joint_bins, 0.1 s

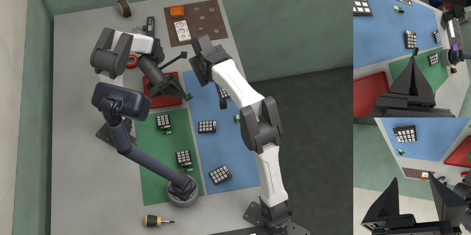R joints 58 26 72 45 108 -3, 373 88 150, 57 31 -76, -72 63 -29, 66. L joints -8 9 128 71 40 96, 286 171 91, -19 -80 -57, -83 -18 53, 1. Camera -444 -389 1316, 43 36 -83, 54 -84 -8

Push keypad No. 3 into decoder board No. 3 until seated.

118 140 123 127 117 126 226 128 128 128 128 128 128 0
